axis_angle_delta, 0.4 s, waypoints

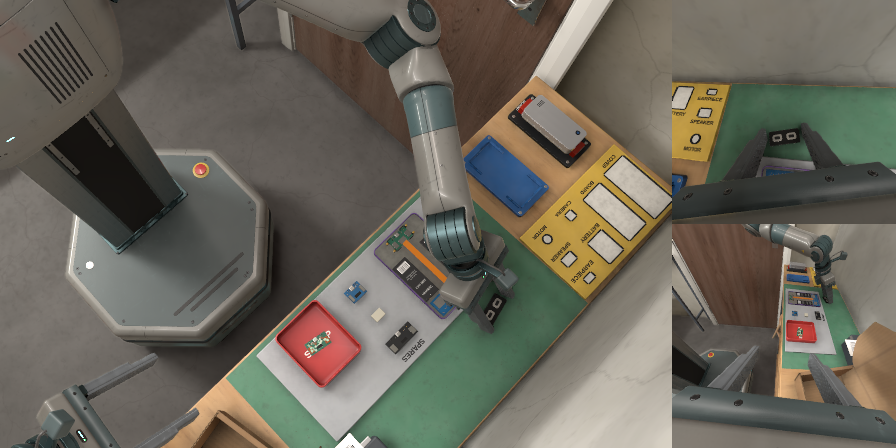R 487 -150 201, 5 74 -67, 100 -8 0, 90. L 749 333 19, 51 11 -85, 21 -98 0, 64. Base. Camera 693 -11 1179, -21 21 -96, 70 72 0

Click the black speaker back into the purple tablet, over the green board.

left position: 0.0 0.0 1.1; gripper: 4.5
base: 0.0 0.0 0.0
